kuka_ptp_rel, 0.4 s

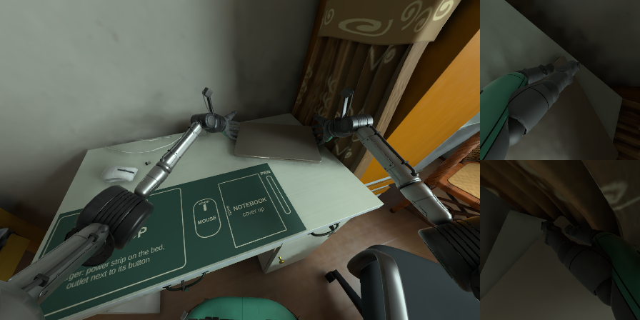R joints 56 34 -32 71 46 -52 98, 744 -242 825, 48 73 -48, 55 -68 -49, 35, tips 68 87 86, 32 131 109, 6 143 113, -22 139 104, -48 117 90. L joints 62 8 -33 56 50 -44 97, 760 -1 842, 34 -92 -18, -63 -37 68, 34, tips 69 -88 87, 32 -133 108, 6 -142 113, -20 -137 105, -45 -116 91. Torso joints 178. Base. Head 2 34. Camera 177 3 1223, 69 3 -72, 3 -100 -1

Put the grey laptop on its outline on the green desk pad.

R: PTP_REL {A1 0.27, A2 -0.93, A3 -0.38, A4 0.26, A5 -1.36, A6 -0.35, A7 1.26}
R: GRIP(33.2)
R: SET_middle({middle_x -0.3, middle_y -0.6, middle_z 1.0})
R: SET_ring({ring_x 2.0, ring_y -6.2, ring_z 3.9})
R: SET_little({little_x 0.7, little_y -3.3, little_z 2.2})
L: PTP_REL {A1 0.27, A2 -1.10, A3 -0.34, A4 -0.82, A5 -0.90, A6 0.57, A7 0.65}
L: GRIP(33.9)
L: SET_ring({ring_x -0.9, ring_y 3.3, ring_z 2.5})
L: SET_little({little_x -0.3, little_y 3.6, little_z 2.6})
